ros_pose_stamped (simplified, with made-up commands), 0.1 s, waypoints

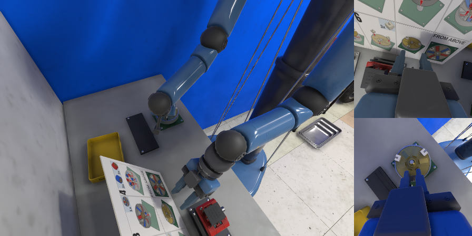R 485 -106 83, -28 -50 -82, -88 48 1, 17. L 591 261 126, 61 6 -79, 9 -100 -1, 40. Base. Camera 681 405 681, -29 -58 -76, -90 43 1
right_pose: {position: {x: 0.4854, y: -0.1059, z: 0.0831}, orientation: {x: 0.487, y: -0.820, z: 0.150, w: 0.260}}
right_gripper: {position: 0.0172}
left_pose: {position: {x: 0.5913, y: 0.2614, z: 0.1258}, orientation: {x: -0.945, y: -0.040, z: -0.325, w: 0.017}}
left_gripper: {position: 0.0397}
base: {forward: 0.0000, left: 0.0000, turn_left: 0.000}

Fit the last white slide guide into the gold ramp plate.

right_pose: {position: {x: 0.4849, y: -0.1035, z: 0.0662}, orientation: {x: 0.497, y: -0.813, z: 0.158, w: 0.258}}
right_gripper: {position: 0.0082}
left_pose: {position: {x: 0.5912, y: 0.2611, z: 0.1255}, orientation: {x: -0.945, y: -0.040, z: -0.325, w: 0.017}}
base: {forward: 0.0002, left: 0.0003, turn_left: 0.000}
